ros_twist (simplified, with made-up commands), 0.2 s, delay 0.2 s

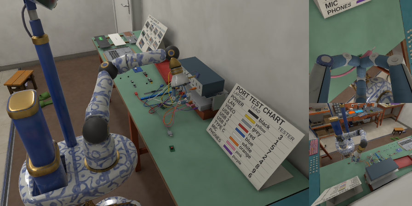R 509 61 1010, 7 -55 -83, -80 -53 28, 0, tips 0 -8 133, 6 4 130, -7 6 134. Base. Camera 28 -838 1722, 27 77 -57, 94 -35 -3

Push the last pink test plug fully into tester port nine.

twist: {linear: {x: 0.005, y: 0.174, z: 0.099}, angular: {x: -0.04, y: -0.01, z: 0.88}}
gripper: {position: 0.009}
thumb: {thumb_x: 0.000, thumb_y: -0.005, thumb_z: 0.005}
index: {index_x: 0.000, index_y: 0.000, index_z: 0.005}
middle: {middle_x: -0.005, middle_y: 0.000, middle_z: 0.005}
cmd_vel: {linear: {x: 0.000, y: 0.000}, angular: {z: 0.00}}
